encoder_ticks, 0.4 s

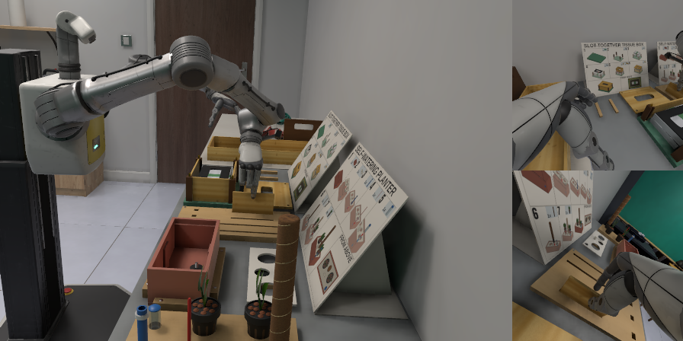R joints 112 39 -122 81 -77 93 -33, 622 -211 84, 0 -7 -100, -11 -99 7, 6, tips 16 34 135, 17 67 135, 7 47 80, -11 44 71. L joints 52 98 -57 109 -55 35 -166, 553 301 177, -6 -58 -81, -99 12 -1, 104, tips 8 13 132, 25 -114 134, 7 -114 134, -11 -116 130. Torso joints 572. Base. Camera 492 -1413 539, 11 95 -30, 99 -9 5
3319,2492,664,2967,1167,3102,1671,6,16,34,135,17,67,135,7,47,80,-11,44,71,2641,3163,1397,3285,1423,2442,164,104,8,13,132,25,-114,134,7,-114,134,-11,-116,130,572,0,0,2048

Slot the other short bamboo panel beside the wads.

3319,2492,664,2966,1168,3102,1671,0,17,42,135,17,60,135,6,47,80,-11,44,71,2641,3163,1397,3285,1423,2442,164,104,9,13,132,25,-114,134,7,-115,134,-11,-116,130,572,0,0,2048
